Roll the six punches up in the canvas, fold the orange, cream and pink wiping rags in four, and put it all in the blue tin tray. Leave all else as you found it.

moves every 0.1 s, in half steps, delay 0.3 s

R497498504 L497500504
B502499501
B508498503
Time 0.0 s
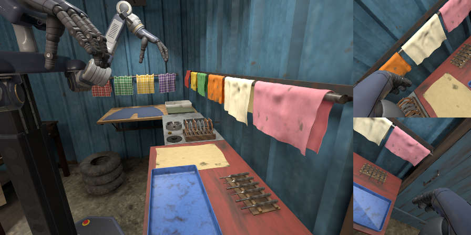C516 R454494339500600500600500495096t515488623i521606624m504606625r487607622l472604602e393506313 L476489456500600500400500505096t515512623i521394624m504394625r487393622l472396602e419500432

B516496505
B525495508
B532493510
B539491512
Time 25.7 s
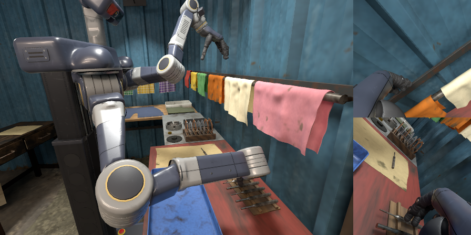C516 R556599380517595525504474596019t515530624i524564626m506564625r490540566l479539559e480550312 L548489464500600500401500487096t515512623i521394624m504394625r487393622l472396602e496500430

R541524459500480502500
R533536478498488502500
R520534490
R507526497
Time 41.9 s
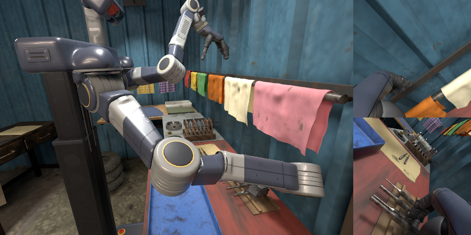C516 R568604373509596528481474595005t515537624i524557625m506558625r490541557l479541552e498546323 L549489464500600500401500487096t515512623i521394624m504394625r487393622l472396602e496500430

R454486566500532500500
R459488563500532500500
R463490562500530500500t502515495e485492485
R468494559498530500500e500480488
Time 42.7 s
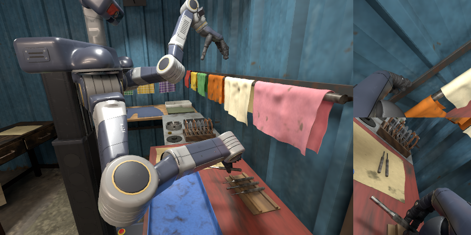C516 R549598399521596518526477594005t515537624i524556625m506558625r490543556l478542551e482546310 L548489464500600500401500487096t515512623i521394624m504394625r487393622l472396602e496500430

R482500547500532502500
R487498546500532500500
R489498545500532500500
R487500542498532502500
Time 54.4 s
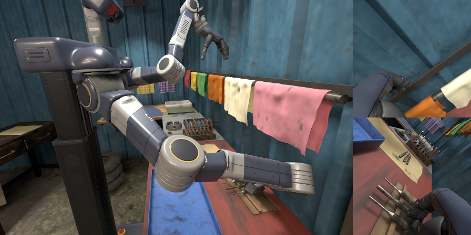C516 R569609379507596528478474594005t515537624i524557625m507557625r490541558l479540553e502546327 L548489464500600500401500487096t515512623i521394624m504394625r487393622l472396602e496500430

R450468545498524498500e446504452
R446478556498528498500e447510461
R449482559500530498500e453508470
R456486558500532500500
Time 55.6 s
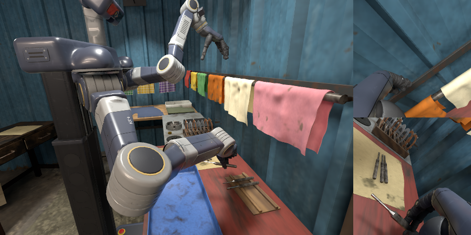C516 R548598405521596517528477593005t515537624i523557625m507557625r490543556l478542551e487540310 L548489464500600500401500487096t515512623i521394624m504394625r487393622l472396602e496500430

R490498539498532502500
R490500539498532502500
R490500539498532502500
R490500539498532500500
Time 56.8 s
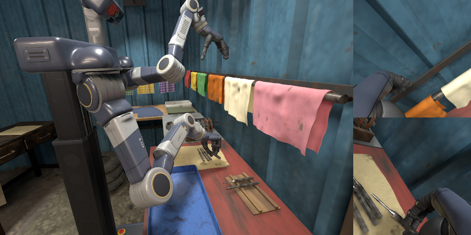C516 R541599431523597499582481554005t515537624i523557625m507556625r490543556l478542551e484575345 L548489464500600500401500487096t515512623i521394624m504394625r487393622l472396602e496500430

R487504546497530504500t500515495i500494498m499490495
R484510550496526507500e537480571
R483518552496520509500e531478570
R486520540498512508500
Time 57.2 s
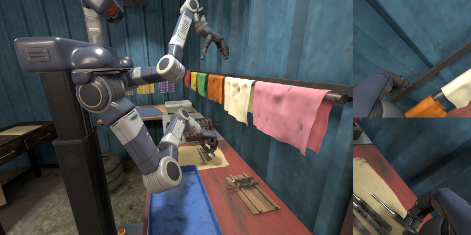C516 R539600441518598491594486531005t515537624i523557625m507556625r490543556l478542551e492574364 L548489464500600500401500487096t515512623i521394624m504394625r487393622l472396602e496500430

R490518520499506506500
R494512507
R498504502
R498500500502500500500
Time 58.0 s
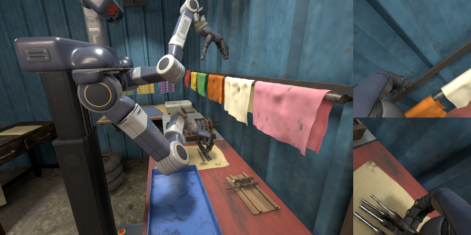C516 R535605450509599487598493517005t515537624i524557625m507557625r490543556l478542551e496571375 L548489464500600500401500488096t515512623i521394624m504394625r487393622l472396602e496500430

R490512498495502503500
R486518499495502503500m499489494
R487518502495502503500
R492512500
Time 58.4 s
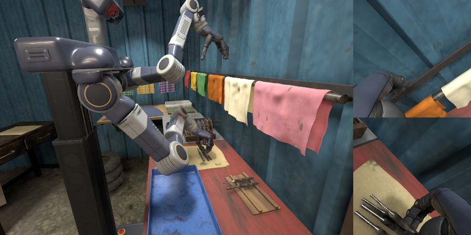C516 R535606450508599486598494517005t515537624i524557625m507557625r490543556l478542551e495572375 L548489464500600500401500487096t515512623i521394624m504394625r487393622l472396602e496500430

R494504499
hold
hold
R498504500t501514495i499495498m498490495
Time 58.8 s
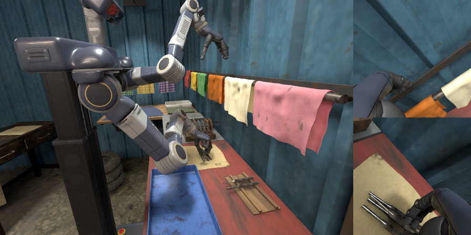C516 R533609450507598484599496516005t515536624i524557625m507556625r490543556l478542551e495572377 L548489464500600500401500487096t515512623i521394624m504394625r487393622l472396602e496500430

Rt500506498i499498499m499495498
Rt500499500i500501500m501500500
Rt500498500i500502500m501502500
Rt500497500i500503500m501503500
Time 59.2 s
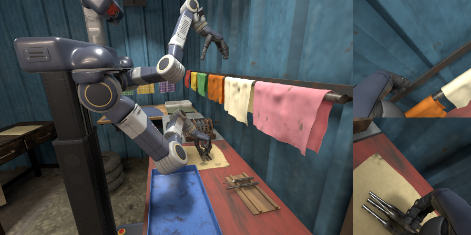C516 R533609450507599484599496516005t514536624i524557625m506556625r490543556l478542551e495572377 L548489464500600500401500487096t515512623i521394624m504394625r487393622l472396602e496500430

Rt500497500i500504501m500504500
Ri501504501m500503500
Ri501504501
Ri501504501
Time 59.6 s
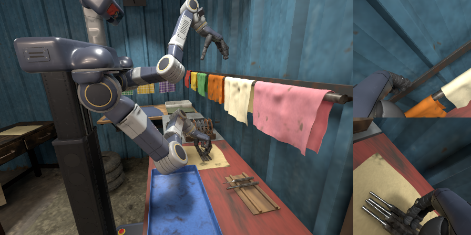C516 R533609450507599484599496516010t514533624i524558624m507559625r490543556l478542551e495572377 L548489464500600500401500487096t515512623i521394624m504394625r487393622l472396602e496500430

Ri501505501
hold
hold
hold
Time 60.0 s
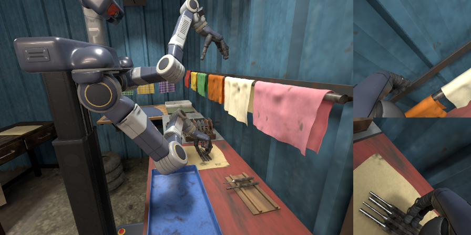C516 R533609450507599484599496516015t514531624i524560625m507561625r490543556l478542551e495572377 L548489464500600500401500487096t515512623i521394624m504394625r487393622l472396602e496500430

hold
R498494500
R498484498t501500500i500499500
R499470496500498498500i499498500m500501500r500499501l500499501
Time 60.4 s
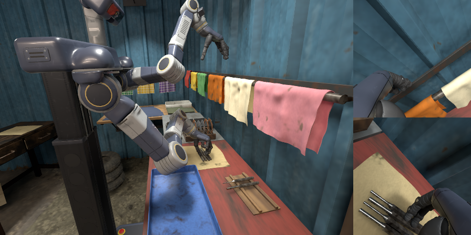C516 R533609450506598484599496516017t514531624i525564626m507561625r490543556l478542551e494572377 L548489464500600500401500487096t515512623i521394624m504394625r487393622l472396602e496500430

R500460492501496496500m500502500r500499502l501497503
R502464482501488494500i499499500m499502500r500498506l501497505
R503472474504482491500t500499500i500501500r500499505l501498506e497504456
R504480472504482491500i500501500
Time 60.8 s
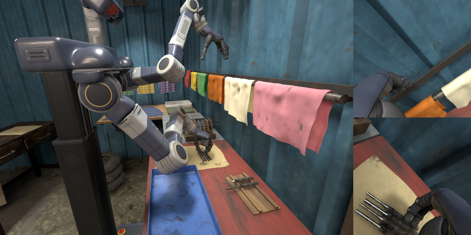C516 R533605450507598484598495517016t515531624i525563626m507562625r490542556l478542551e495572377 L548489464500600500401500487096t515512623i521394624m504394625r487393622l472396602e496500430

R502484478504486493500r500500502l500500503
R501490486503490495500r500500502
R500492492501494496500r500500502l500500502
R499496496500496498500r500500502
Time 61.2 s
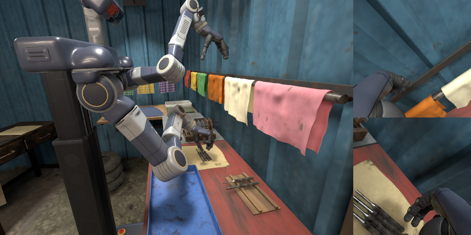C516 R534599445515598488595489528018t515530624i524563626m506563625r490541562l479539557e494573369 L548489464500600500401500488096t515512623i521394624m504394625r487393622l472396602e496500430

Rr500500502
hold
Rr500500501
hold
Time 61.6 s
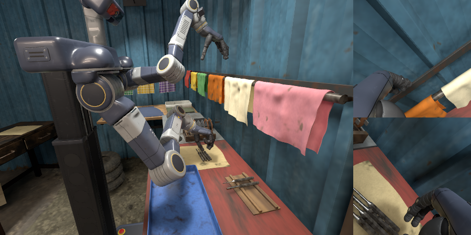C516 R535598443518598490594486532018t515530624i524563626m506563625r490541565l478539559e492574364 L548489464500600500401500487096t515512623i521394624m504394625r487393622l472396602e496500430

R499498496500498498500
R500498492500494498500
R504500482500486498500
R505500475500478498500
R509500467503474496500
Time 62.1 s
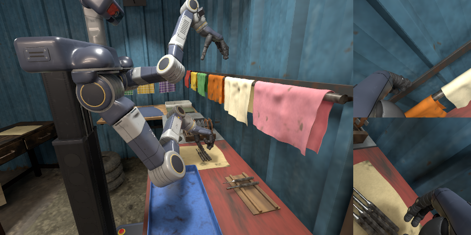C516 R535598442519598490593486534018t515530624i524563626m506563625r490541565l478539559e492574364 L548489464500600500401500487096t515512623i521394624m504394625r487393622l472396602e496500430

R510500463503470496500e470504435
R510498463503468496500e475496434
R510498463503470496500e479490434
R511498464503470495500
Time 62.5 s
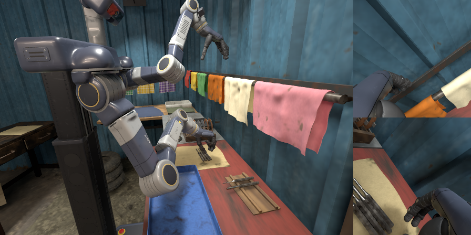C516 R537598436522597496584483551018t515530624i524563626m506563625r490541565l478539559e485576351 L548489464500600500401500488096t515512623i521394624m504394625r487393622l472396602e496500430

R511498464503468496500
R511500464503468496500
R512500462503470496500
R512500462503470496500
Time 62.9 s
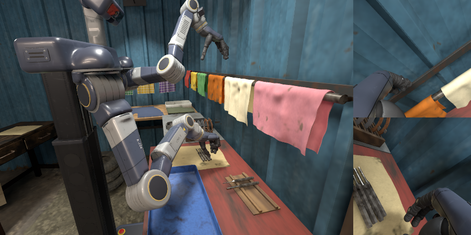C516 R539598429525597503571480567018t515530624i524563626m506563625r490541565l478539559e482574340 L548489464500600500401500487096t515512623i521394624m504394625r487393622l472396602e496500430

R512500462502468498500
R514500462502468498500
R514500462502468498500
R513500464500470498500e537400459
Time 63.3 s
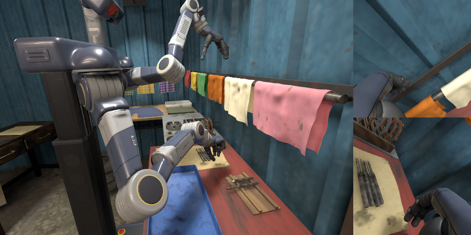C516 R542598421526596511553476582018t515530624i524563626m506563625r490541565l478539559e482564325 L548489464500600500401500488096t515512623i521394624m504394625r487393622l472396602e496500430

R515498464500474500500e524426474
R520500463500474500500e507464487
R523500458500472500500e493502496
R523500456502468500500e487530505
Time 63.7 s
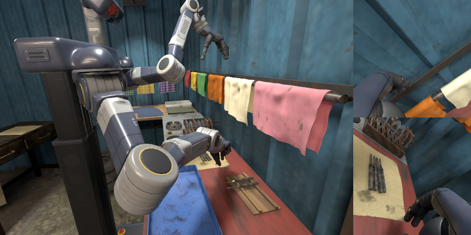C516 R546598411524595518530475592018t515530624i524563626m506563625r490541565l478539559e489540312 L548489463500600500401500487096t515512623i521394624m504394625r487393622l472396602e496500430

R525502456502466502500
R528504455502468502500
R530508455500468502500
R534512452500468502500
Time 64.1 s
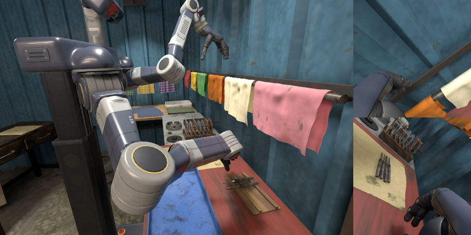C516 R552599402520595523512475596018t515530624i524563626m506563625r490541565l478539559e487542311 L548489463500600500401500488096t515512623i521394624m504394625r487393622l472396602e496500430

R538514453499468504500
R537524460499474504500e553490541
R531536476498482502500
R523536488498492500500
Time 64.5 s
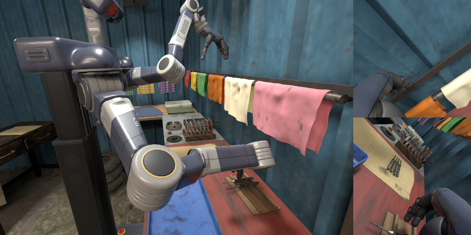C516 R559601391512595527489474596018t515530624i524563626m506563625r490541565l478539559e491546316 L548489464500600500401500487096t515512623i521394624m504394625r487393622l472396602e496500430

R509530498
R500518500
hold
hold
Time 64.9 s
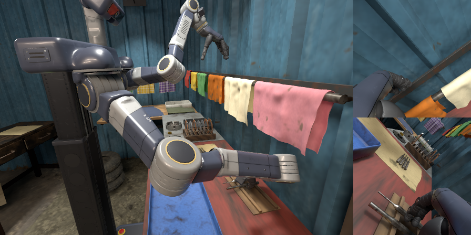C516 R565608387508596529479474594018t515530624i524563626m506563625r490541565l478539559e500546325 L549489464500600500401500487096t515512623i521394624m504394625r487393622l472396602e496500430

hold
Rt501503501i500494500m500495500
hold
Rt500504500i500494500m500495500
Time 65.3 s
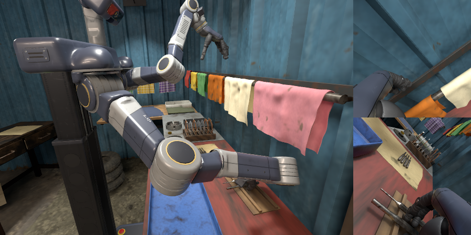C516 R565609386508596528479474594017t515532624i524563626m506563625r490541565l478539559e501547326 L548489463500600500401500488096t515512623i521394624m504394625r487393622l472396602e496500430

Rt500505500i499493500m500495500
Rt500501500i499499500m500495500
Rt501505499i499497499m500498499
Rt502511496i499494497m500496497r500500498l501501498
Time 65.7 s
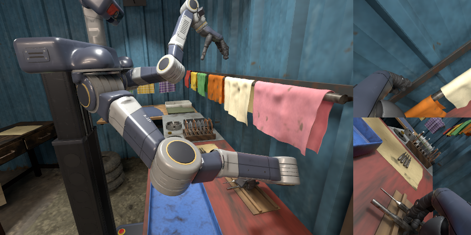C516 R566609386508596528479474594008t515535625i524558626m506558626r490541565l478539559e501546326 L548489463500600500401500488096t515512623i521394624m504394625r487393622l472396602e496500430

Rt502518493i498491496m499494495r500500497
Rm499493496l501501497
Rt502517494i498491497m499492497r500500497
Rt502516495r500500497l500500498
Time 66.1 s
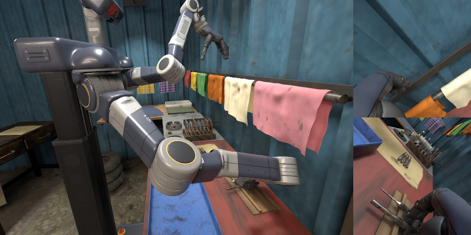C516 R566609386508596528479474594005t515536624i524556626m506557625r490541564l479540558e501547326 L548489464500600500401500487096t515512623i521394624m504394625r487393622l472396602e496500430

Rl500500498
Rr500500497l500500498
R498498502
R498490502r500501497l500501498
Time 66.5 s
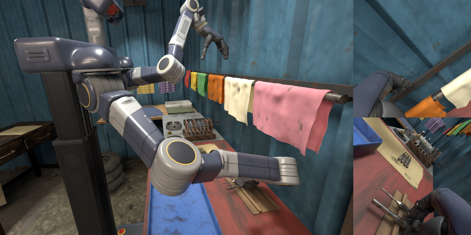C516 R565610387508596528479474594005t514537624i523556626m506557625r490541560l479540555e501547326 L548489464500600500401500487096t515512623i521394624m504394625r487393622l472396602e496500430

R493478503
R482462509500504500500
R470454516500510500500t502511496i499493497m500494497r500501498l500501498e475486464
R461462531498518498500t502512496e463490460
R456474544498526498500t502514495i499492497m500493497e459498463
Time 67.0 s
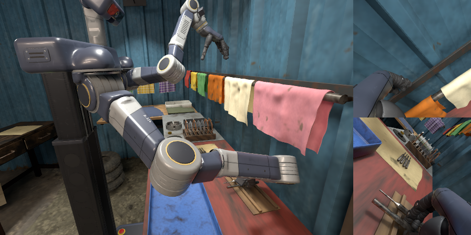C516 R565607387508596528479474594005t514537624i524556626m506557625r490542557l478541553e499546323 L549489464500600500401500487096t515512623i521394624m504394625r487393622l472396602e496500430

R457480552500530498500t502516494m499492496r499501500e463500470
R461484551500530498500t502517494i498492497e473494474
R465488550498530500500i498491497
R467490551498532500500
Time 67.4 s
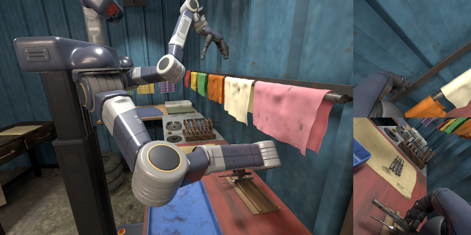C516 R558600393512596526491475597005t514536624i524556625m506557625r490542556l478542551e492544316 L548489463500600500401500488096t515512623i521394624m504394625r487393622l472396602e496500430

R472492549500532498500
R477496544500530500500
R482496539500526500500
R484496538502524500500e523488515
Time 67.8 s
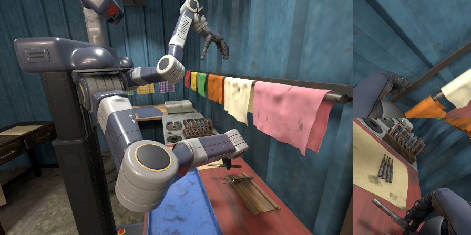C516 R551598404519596521514477596005t515537624i524556626m505557625r490543556l478542551e489540312 L548489464500600500401500487096t515512623i521394624m504394625r487393622l472396602e496500430

R484498538502526502500
R486500538500530502500
R493498535498532502500
R493498535498532502500
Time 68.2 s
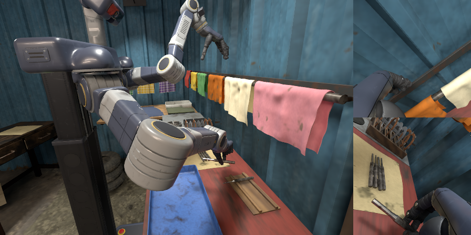C516 R546598413522596516535477591005t515537624i524556626m505557625r489543556l478542551e494537314 L549489464500600500401500487096t515512623i521394624m504394625r487393622l472396602e496500430

R491498535498532500500
R491500535498532500500
R491500535498530502500
R491500535498530502500
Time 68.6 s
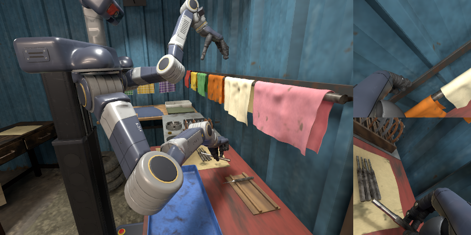C516 R545598420523597511553478582005t515537624i524556626m505557625r489543556l478542551e490553320 L548489463500600500401500488096t515512623i521394624m504394625r487393622l472396602e496500430

R490500537500530502500e510534563
R490500537500530502500
R491500535498530502500
R489502534498530502500
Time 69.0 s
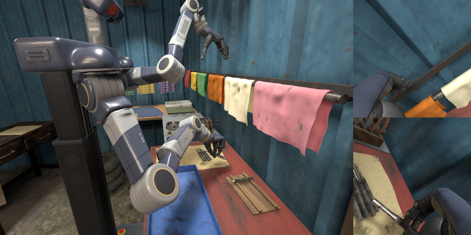C516 R543598428524597503573480565005t515537624i524556626m505557625r489543556l478542551e488568337 L548489464500600500401500487096t515512623i521394624m504394625r487393622l472396602e496500430

R490502537498530502500
R490502537497530504500
R490502541497530504500
R489502543497528504500
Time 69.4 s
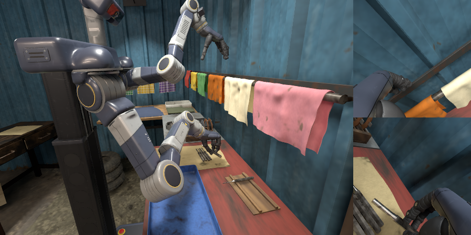C516 R541598435522598498585482549005t515537624i524556626m505557625r489543556l478542551e491572348 L548489464500600500401500487096t515512623i521394624m504394625r487393622l472396602e496500430

R484508548496524507500
R481518553494520511500
R485522544494512509500e519482559
R491520525497506505500
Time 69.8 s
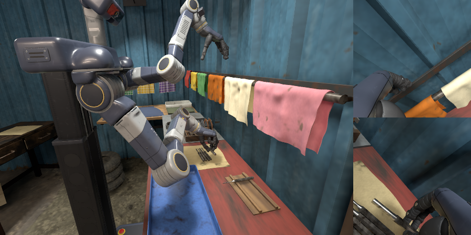C516 R539599444517598490595486527005t515537624i524556626m505557625r489543556l478542551e497571368 L548489464500600500401500487096t515512623i521394624m504394625r487393622l472396602e496500430

R494512507
R496504501
hold
hold
